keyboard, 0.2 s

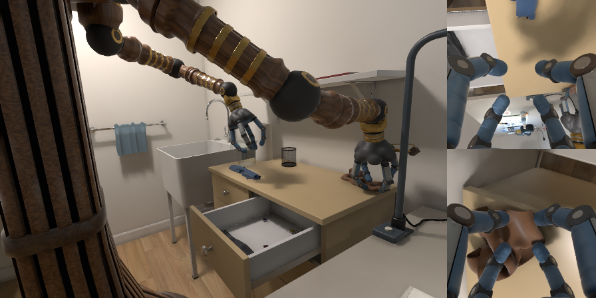R 545 316 803, 20 96 19, -98 20 6, 54, tips 0 -37 178, 37 0 179, 0 37 179, -37 0 179. L 118 178 990, 32 90 -31, 33 20 92, 60, tips 0 39 179, 40 0 179, 0 -40 178, -40 0 179. Base. Camera 494, -1 18 98, 100 7 0

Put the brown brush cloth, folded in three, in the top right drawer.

R> f4 s1 k2 j2
